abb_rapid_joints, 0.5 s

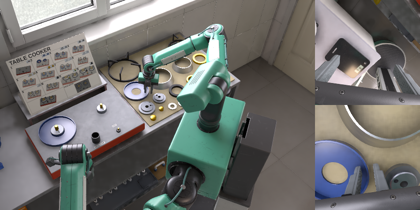R joints 97 78 -123 107 -97 64 -75, 473 -487 28, 1 0 -100, -97 -26 -1, 24. L joints 100 70 -76 130 -72 105 -117, 406 310 322, 0 0 -100, 0 -100 0, 110. Torso joints 616. Base. Camera -18 764 1428, 22 -63 -75, -93 -36 3
T_ROB_R: MoveAbsJ [97.2,77.9,-123.1,107.1,-96.9,64.2,-74.6], vmax, fine, tool0;
T_ROB_R: g_MoveTo 23.8;
T_ROB_L: MoveAbsJ [99.7,69.6,-75.8,129.7,-72.1,105.4,-117.0], vmax, fine, tool0;
T_ROB_L: g_MoveTo 110.0;
Set_torso [616.0];
Set_base [0.0,0.0,0.0];

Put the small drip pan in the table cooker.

T_ROB_R: MoveAbsJ [97.2,77.8,-123.1,107.0,-96.8,64.3,-74.6], vmax, fine, tool0;
T_ROB_R: g_MoveTo 0.0;
